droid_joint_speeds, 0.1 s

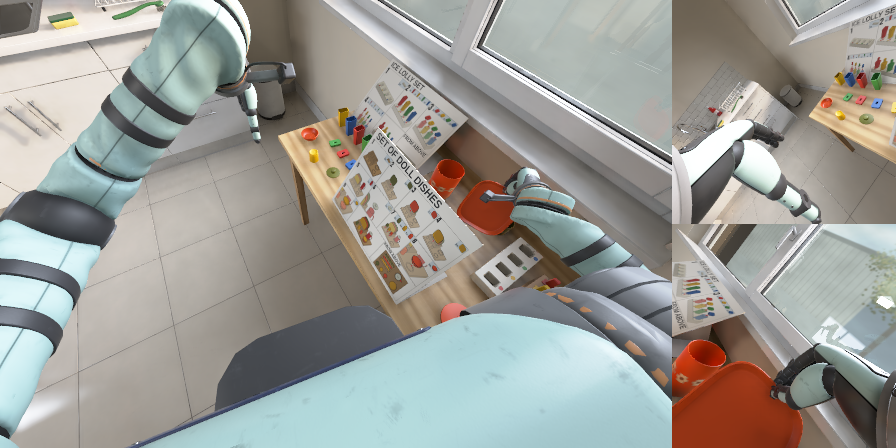R joints -32 53 17 125 19 -75 100, 314 -570 252, 31 -28 -91, 54 -74 41, 0, tips 13 35 104, 18 42 104, 4 43 104. L joints 74 18 -40 93 84 -137 112, 525 -13 425, 0 0 -100, -100 0 0, 81, tips 13 10 103, 18 -89 104, 3 -89 105. Torso joints 322. Base. Camera 92 -25 726, 47 -18 -86, -33 -94 2

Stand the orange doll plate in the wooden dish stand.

[0.07, 0.01, -0.04, -0.02, 0.02, -0.06, 0.00, 1.00, 0.000, 0.000, 0.000, 0.000, 0.000, 0.000, 0.000, 0.000, 0.000, -0.02, 0.00, 0.02, -0.06, -0.07, 0.08, -0.11, 0.00, 0.000, 0.000, 0.000, 0.000, 0.000, 0.000, 0.000, 0.000, 0.000, 0.000, -0.219, 0.001, -0.01]
